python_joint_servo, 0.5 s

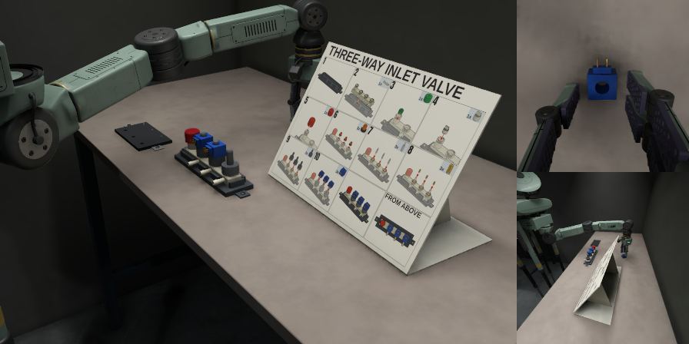R joints -26 100 90 41 83 98 136, 910 55 905, -1 -1 -100, -46 89 0, 47. Torso joints 619. Base. Camera 84 -993 1391, 49 76 -44, 83 -55 -2
arm.servo_j([-0.449, 1.748, 1.575, 0.724, 1.442, 1.707, 2.381])
arm.gripper.move(0.047)
torso.move(0.619)
base.move(0.000, 0.000, 0.000)

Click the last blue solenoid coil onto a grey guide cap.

arm.servo_j([-0.454, 1.735, 1.581, 0.740, 1.450, 1.687, 2.368])
